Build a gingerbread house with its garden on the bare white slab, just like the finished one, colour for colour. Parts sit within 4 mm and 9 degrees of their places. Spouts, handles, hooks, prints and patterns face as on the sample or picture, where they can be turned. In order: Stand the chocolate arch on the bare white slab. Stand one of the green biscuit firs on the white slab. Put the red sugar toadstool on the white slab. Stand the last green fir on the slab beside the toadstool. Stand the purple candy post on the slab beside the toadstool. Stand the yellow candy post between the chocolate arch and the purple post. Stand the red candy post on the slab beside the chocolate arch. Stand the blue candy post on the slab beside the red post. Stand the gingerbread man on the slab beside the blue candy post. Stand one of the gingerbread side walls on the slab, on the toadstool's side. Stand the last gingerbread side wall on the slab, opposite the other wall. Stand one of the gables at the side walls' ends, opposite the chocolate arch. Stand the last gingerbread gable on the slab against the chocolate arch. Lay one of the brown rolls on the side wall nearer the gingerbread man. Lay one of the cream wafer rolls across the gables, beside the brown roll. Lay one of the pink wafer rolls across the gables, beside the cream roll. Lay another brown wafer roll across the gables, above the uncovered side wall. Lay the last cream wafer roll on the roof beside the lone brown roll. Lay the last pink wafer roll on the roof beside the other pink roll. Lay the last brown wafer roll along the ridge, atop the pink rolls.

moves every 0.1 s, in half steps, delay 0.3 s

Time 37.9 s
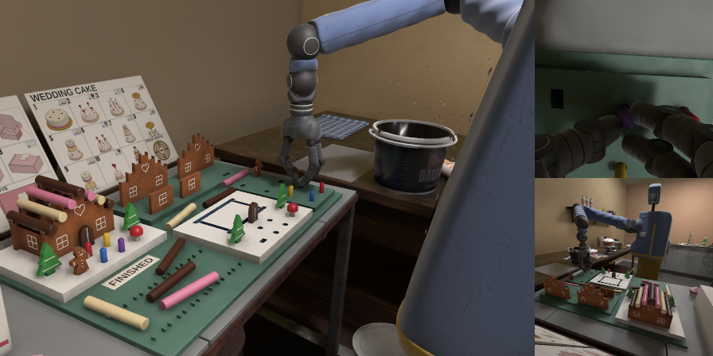C521 R526612545505600499587495451000t500488676i515514679m485508677e621487562

R486454428e479478494
R480462412e466478494
R478472403e456482495
R478476400e454482495
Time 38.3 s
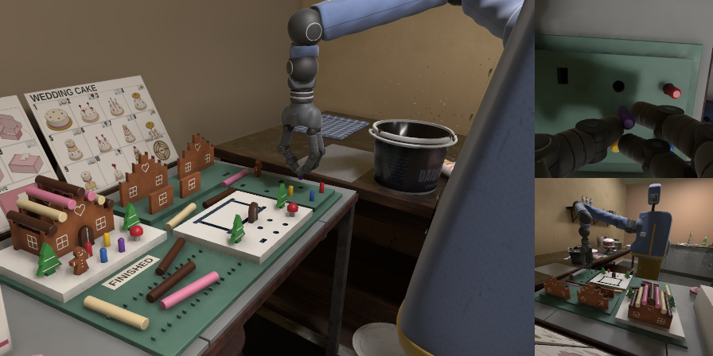C521 R524603539504600499587496451000t500488676i515515679m485506676e620482561

R480480402e449484493
R480480399e445484491
R480482399e440486488
R480488399e437486488
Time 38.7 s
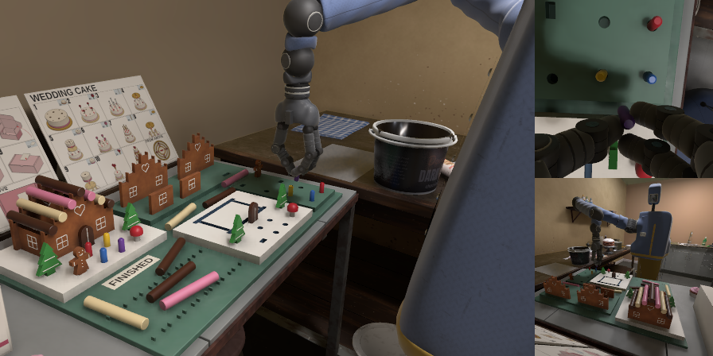C521 R520597518504600500587496451000t500488676i515515679m485506676e611477559

R478504403e430500489
R480524409e426512490
R486546434e439530496
R493558461e461538504
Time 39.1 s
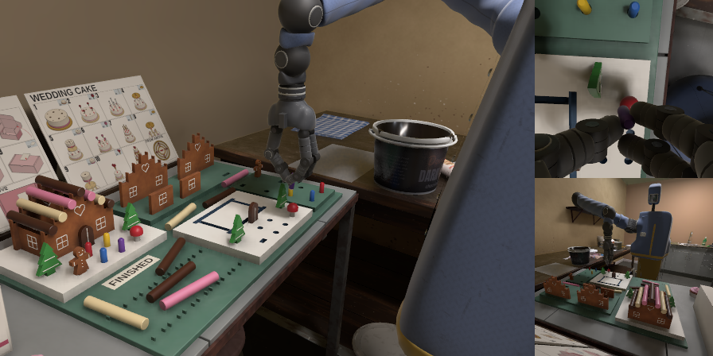C521 R514595494505600500587496451000t500488676i515515679m485506676e591472555

R499550483498500501500e482536507
R499530493e496526508
R500512497e502514506
hold
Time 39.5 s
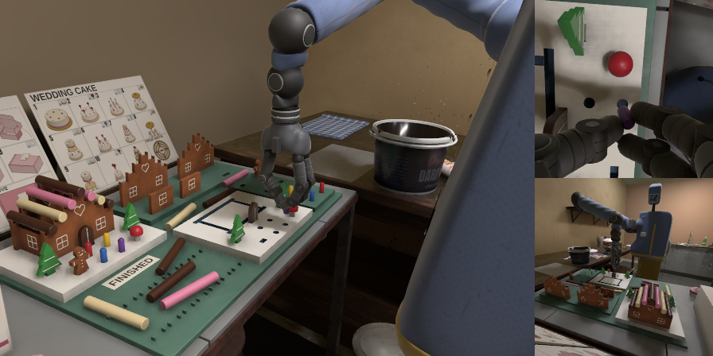C521 R512605485505600499587495451000t500489676i515515679m485506676e580476554

hold
hold
R499500498499500496500
R496500498501500492500
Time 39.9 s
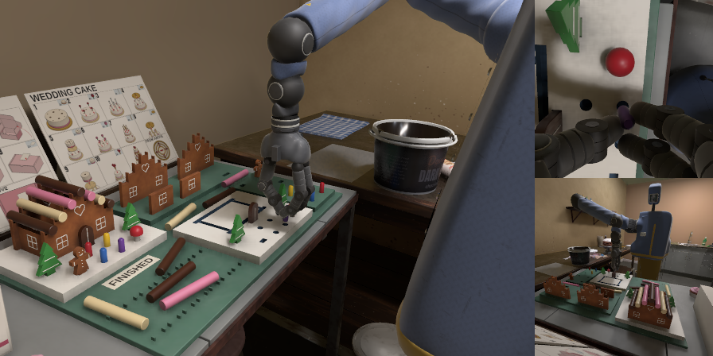C521 R512608484504600499587496451000t500489676i515515679m485506676e578479554

R495500497502500487500
R495502497504500489500
R497504497502500493500
R502504499
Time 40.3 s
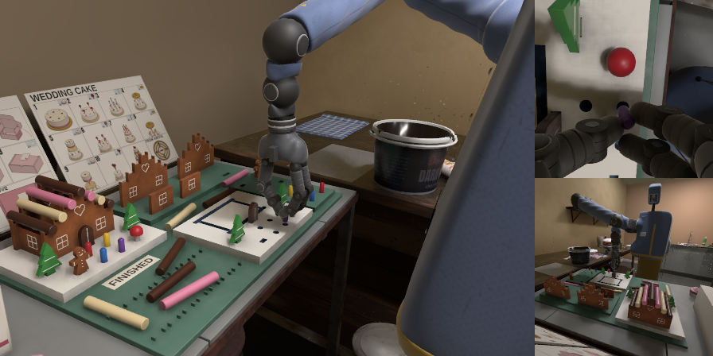C521 R512609484509600499587492451000t500489676i515515679m485506676e576479553

R503506497
R502508499t500505498i500490496
R500510497
R500512497
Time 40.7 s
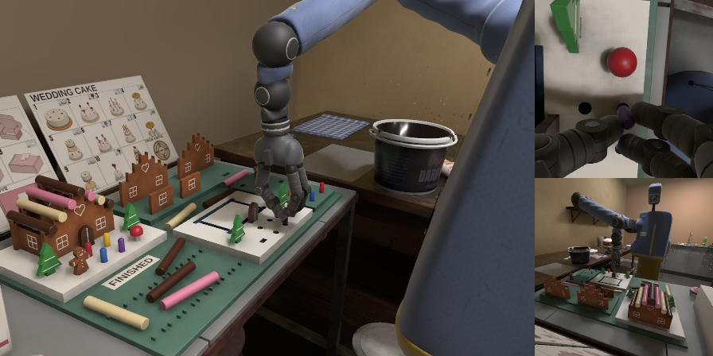C521 R511610484513599500587489451000t500489676i515515679m485506676e571479551

R500510497
R500506497
hold
hold
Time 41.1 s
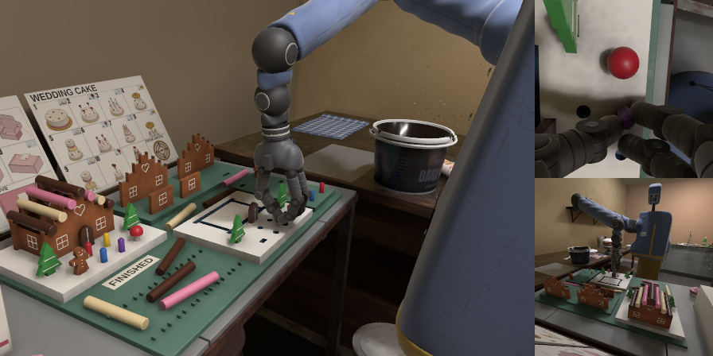C521 R511613485513599500587488451000t500488676i515514679m485506676e570481552

Rt500504498i500493497
R500496497t500501499i500497499
Rt500499500i500501500m500501500
R500494497t500498500i500502500m500503500
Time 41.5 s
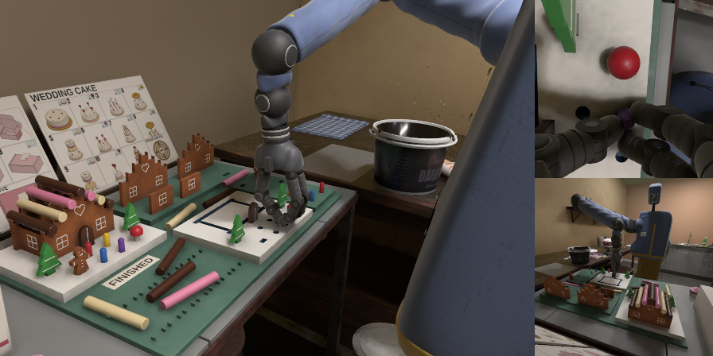C521 R511613484513599500587489451000t500488676i515514678m485506676e570482552

R500486497t500497500i500503500m500504500
R500476497t500496500i500504500m500505500
R502462499498504501500t500494500i500505499m500509501e521480500
R502446506500510503500t500495500i500502499m500509502e537470503
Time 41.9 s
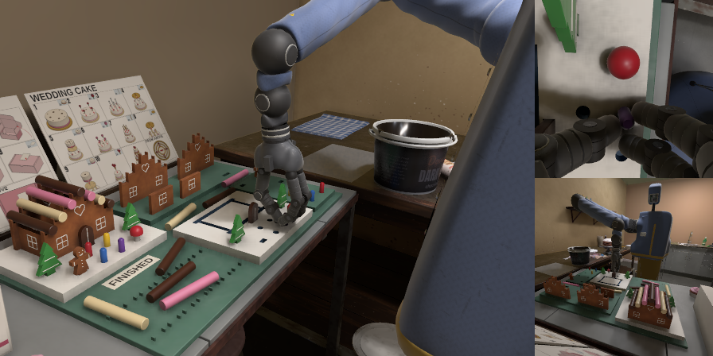C521 R511613484513599500587489451003t500486676i515516679m485507676e570481552

R505430525501516504500t500496500m500508502e559464508
R508424546500520503500t500496500i500502500m500507501e577460511
R510446570500520503500m500504501e583452505
R511472590501520504500e586470508
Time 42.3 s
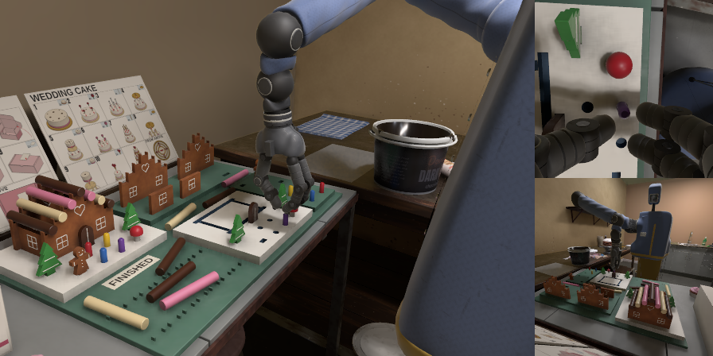C521 R512603486511599499584490447015t500480676i515520678m485516677e574476552

R510496599501520504500e582504519
R510514599501522504500m500501500e573528524
R513526596501520504500e566534522
R512530592501520504500e559542520
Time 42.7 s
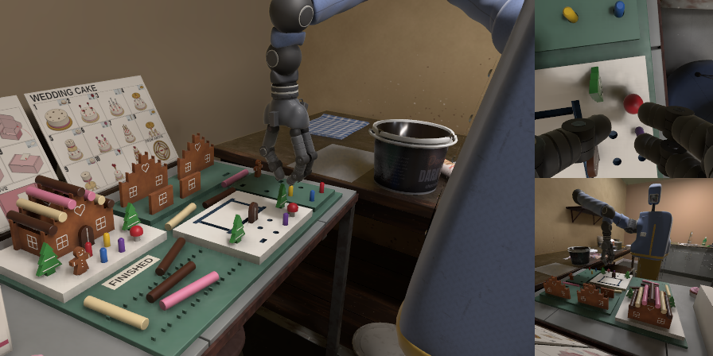C521 R514594503508600497575493435022t500477676i515522678m485521678e592467553

R511538577501520504500e551556523
R509546560503516503500e538554520
R504540533503510503500
R499528508
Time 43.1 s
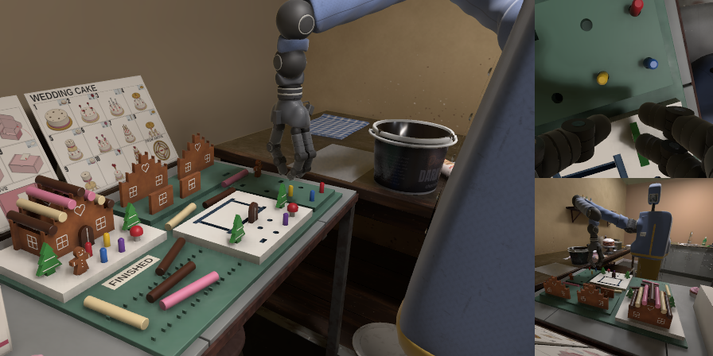C521 R517600524504600496564494423022t500477676i515522678m485521678e607474558

R500512497503502500500
hold
R500496497501500502500
hold
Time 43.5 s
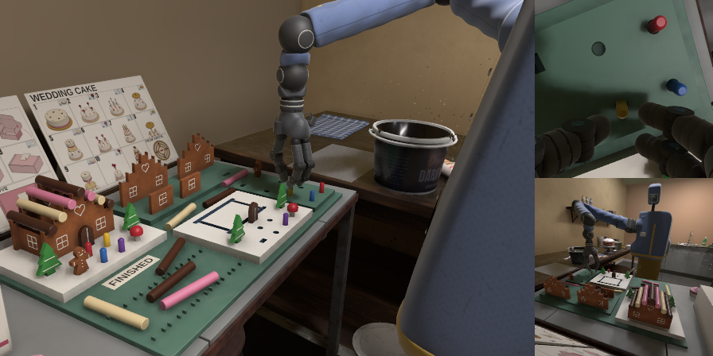C521 R518609531503600496559495419022t500477676i515522678m485522678e612482561

R500500497t500503500i500497500m500497500
R499508498t500502500i500498500m500498500
R496518498502500499500t500502500i500497500m500497500
R499522498t500502500
